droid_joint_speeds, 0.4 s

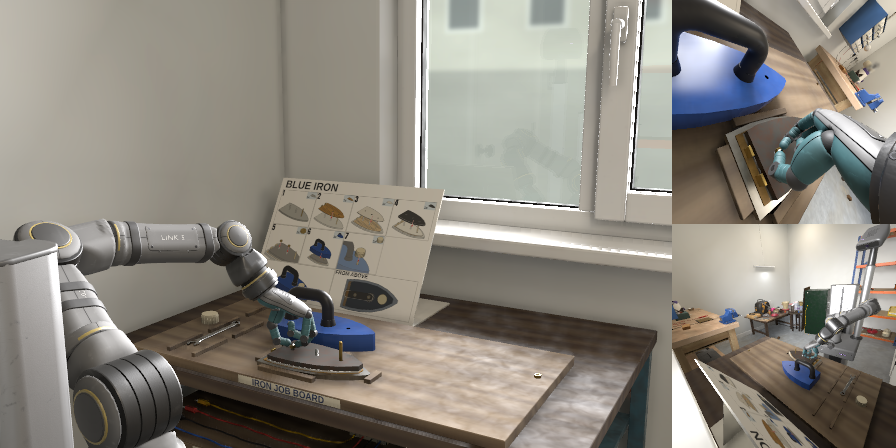R joints -77 59 -89 105 29 58 57, 481 4 42, 0 0 -100, 31 -95 0, 1, tips 15 28 90, 16 46 92, 5 37 53. Torso joints 421. Base. Camera -578 -574 498, 89 42 -19, 42 -91 -1

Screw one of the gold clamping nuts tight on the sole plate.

[0.75, 0.30, 0.10, -0.96, 0.18, 1.35, 1.41, 1.00, 0.000, 0.000, 0.000, 0.000, 0.000, 0.000, 0.000, 0.000, 0.000, 0.000, 0.000, 0.000, 0.000]
